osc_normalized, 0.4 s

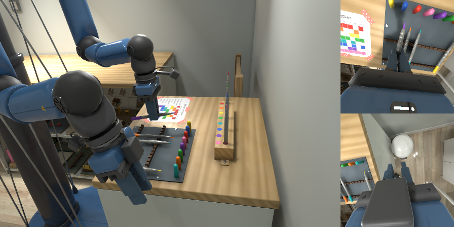R 510 -352 913, 34 0 -94, 0 -100 0, 24. L 433 -1 883, 7 0 -100, 1 -100 0, 10. Base. Camera 676 -674 1273, -24 85 -48, 97 22 -9

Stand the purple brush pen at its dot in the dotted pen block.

[0.000, 0.000, 0.000, 0.000, 0.000, 0.000, 0.49, 0.277, -0.084, 0.314, -0.003, -0.453, -0.001, 1.00, 0.000, 0.000, 0.000]
